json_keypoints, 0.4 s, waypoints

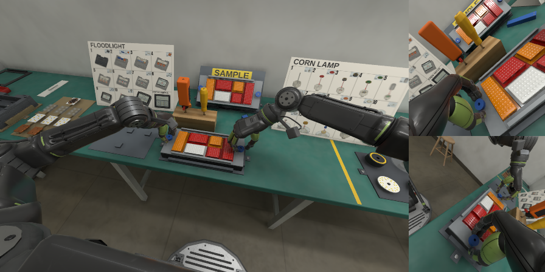R 470 -43 59, 0 -1 -100, -22 98 -1, 26, tips 13 25 124, 23 66 125, 6 67 125, -11 43 56, -23 42 51. L 466 237 60, -1 0 -100, -99 11 1, 27, tips 15 -26 124, 24 -68 125, 6 -68 125, -10 -41 62, -21 -39 58. Base. Head 12 48. Camera 99 17 513, 65 14 -74, 21 -98 0
{"right": {"points": [469.9, -42.0, 179.3, 474.9, -65.0, 59.4, 465.0, -20.3, 59.2], "thumb": [13.4, 25.3, 124.1], "index": [22.9, 65.7, 125.3], "middle": [5.7, 66.5, 124.6], "ring": [-10.5, 43.4, 55.8], "little": [-22.5, 41.6, 51.3]}, "left": {"points": [466.9, 236.8, 180.0, 442.4, 239.6, 60.2, 489.1, 234.2, 59.7], "thumb": [15.1, -25.8, 124.1], "index": [23.7, -68.0, 124.9], "middle": [6.4, -67.7, 124.9], "ring": [-10.4, -41.2, 62.3], "little": [-21.2, -39.0, 58.3]}, "base": [0.0, 0.0, 0.000], "head": [0.210, 0.839]}

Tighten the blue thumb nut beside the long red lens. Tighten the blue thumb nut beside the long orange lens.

{"right": {"points": [469.5, -41.9, 178.4, 489.7, -52.5, 58.5, 450.0, -31.1, 58.3], "thumb": [13.4, 26.1, 124.0], "index": [23.8, 65.1, 125.1], "middle": [5.8, 66.6, 124.7], "ring": [-10.2, 42.6, 55.7], "little": [-21.6, 41.5, 50.9]}, "left": {"points": [468.6, 236.5, 179.2, 447.3, 223.7, 59.4, 487.3, 249.2, 58.9], "thumb": [15.2, -25.6, 124.1], "index": [23.7, -68.0, 124.8], "middle": [6.4, -68.7, 124.9], "ring": [-10.4, -41.1, 65.3], "little": [-21.1, -39.2, 58.9]}, "base": [0.1, -0.1, 0.000]}
